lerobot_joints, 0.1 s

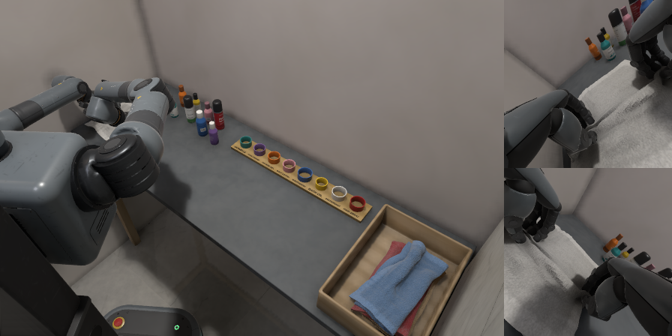R joints 83 12 -95 53 -125 69 -81, 631 42 17, 1 -2 -100, 88 -47 2, 4, tips 17 43 120, 25 62 124, 6 64 123, -14 60 121. L joints 51 31 -45 56 68 -47 -19, 733 175 18, 1 -1 -100, -78 63 -2, 11, tips 17 -35 123, 25 -62 125, 6 -63 124, -14 -60 121. Torso joints 666. Base. Camera -388 -524 933, 69 9 -72, 9 -99 -4
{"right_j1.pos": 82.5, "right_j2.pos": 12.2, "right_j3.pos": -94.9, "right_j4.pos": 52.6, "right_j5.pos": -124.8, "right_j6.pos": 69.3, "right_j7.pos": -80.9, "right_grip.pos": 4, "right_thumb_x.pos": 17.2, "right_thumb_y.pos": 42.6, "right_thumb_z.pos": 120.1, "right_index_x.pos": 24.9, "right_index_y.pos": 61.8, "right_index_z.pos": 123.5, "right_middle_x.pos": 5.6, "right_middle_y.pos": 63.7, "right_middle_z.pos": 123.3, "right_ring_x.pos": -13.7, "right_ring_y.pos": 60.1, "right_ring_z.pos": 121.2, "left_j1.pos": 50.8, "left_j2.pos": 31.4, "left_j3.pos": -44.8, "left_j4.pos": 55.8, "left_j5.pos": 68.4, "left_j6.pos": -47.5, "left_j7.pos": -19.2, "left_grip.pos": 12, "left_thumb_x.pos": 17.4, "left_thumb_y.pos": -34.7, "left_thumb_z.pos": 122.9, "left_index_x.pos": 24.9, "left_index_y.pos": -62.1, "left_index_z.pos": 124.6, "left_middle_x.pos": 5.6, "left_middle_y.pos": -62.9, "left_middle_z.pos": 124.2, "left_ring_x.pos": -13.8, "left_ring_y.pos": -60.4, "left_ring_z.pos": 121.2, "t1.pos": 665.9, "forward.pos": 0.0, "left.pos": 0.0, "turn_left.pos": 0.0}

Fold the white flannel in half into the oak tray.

{"right_j1.pos": 82.1, "right_j2.pos": 11.7, "right_j3.pos": -94.9, "right_j4.pos": 51.7, "right_j5.pos": -124.7, "right_j6.pos": 69.0, "right_j7.pos": -81.4, "right_grip.pos": 0, "right_thumb_x.pos": 21.4, "right_thumb_y.pos": 66.9, "right_thumb_z.pos": 107.2, "right_index_x.pos": 23.9, "right_index_y.pos": 44.8, "right_index_z.pos": 116.5, "right_middle_x.pos": 5.6, "right_middle_y.pos": 55.5, "right_middle_z.pos": 120.4, "right_ring_x.pos": -13.8, "right_ring_y.pos": 60.0, "right_ring_z.pos": 121.3, "left_j1.pos": 51.0, "left_j2.pos": 30.9, "left_j3.pos": -44.9, "left_j4.pos": 54.5, "left_j5.pos": 68.8, "left_j6.pos": -47.4, "left_j7.pos": -20.0, "left_grip.pos": 0, "left_thumb_x.pos": 18.4, "left_thumb_y.pos": -46.7, "left_thumb_z.pos": 119.9, "left_index_x.pos": 23.9, "left_index_y.pos": -55.1, "left_index_z.pos": 122.6, "left_middle_x.pos": 5.6, "left_middle_y.pos": -59.8, "left_middle_z.pos": 123.1, "left_ring_x.pos": -13.1, "left_ring_y.pos": -57.4, "left_ring_z.pos": 121.1, "t1.pos": 665.5, "forward.pos": 0.0, "left.pos": 0.0, "turn_left.pos": 0.0}
